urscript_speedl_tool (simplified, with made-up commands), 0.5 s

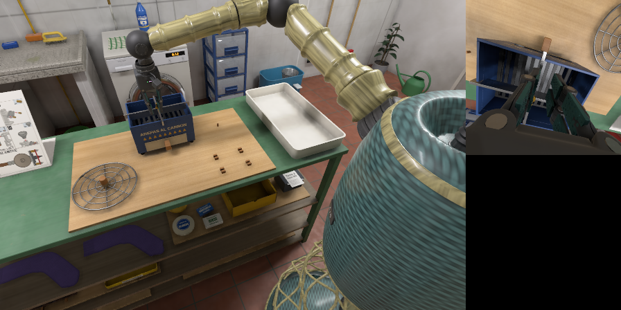R -295 542 832, 0 100 0, -93 0 -38, 22. Base. Camera 748, 0 69 72, 100 -1 0

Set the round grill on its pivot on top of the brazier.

speedl(in_tool([0.145, 0.168, 0.020, 0.00, 0.00, -0.02]), a=5)
rq_move(150)
set_base([0.000, 0.000, 0.000])
